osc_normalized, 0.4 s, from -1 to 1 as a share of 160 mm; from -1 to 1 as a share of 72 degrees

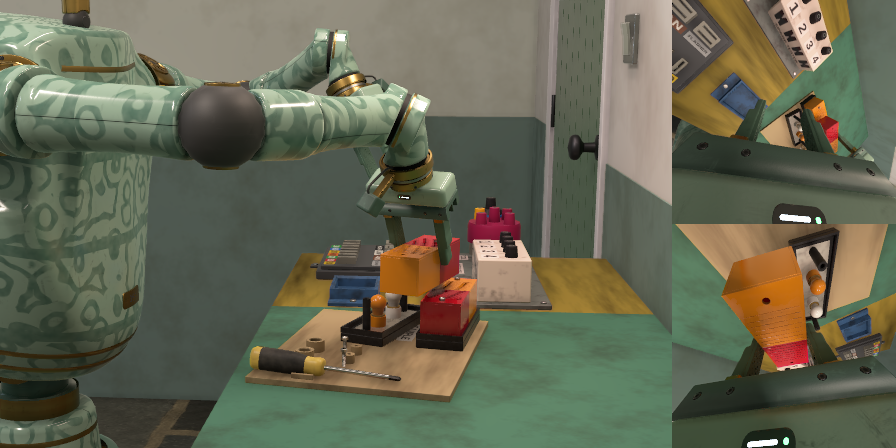R 573 15 133, 12 42 -90, -96 29 0, 55. L 479 307 218, 45 -20 -87, 60 -65 46, 50. Base. Camera 691 -1354 414, -17 97 -17, 99 17 0

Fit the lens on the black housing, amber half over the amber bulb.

[-0.107, 0.084, -0.028, 0.000, 0.000, 0.000, 0.08, 0.000, 0.000, 0.000, 0.000, 0.000, 0.000, 0.10, 0.000, 0.000, 0.000]
